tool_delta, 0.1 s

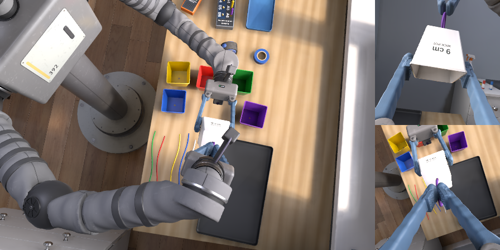R 59 748 56, 14 92 37, 93 0 -36, 0. L 77 880 128, -18 -33 -93, -98 0 19, 83. Camera 1211, 0 99 16, 100 0 0

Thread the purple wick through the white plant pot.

R491501524499504500501 L504500498500493500491
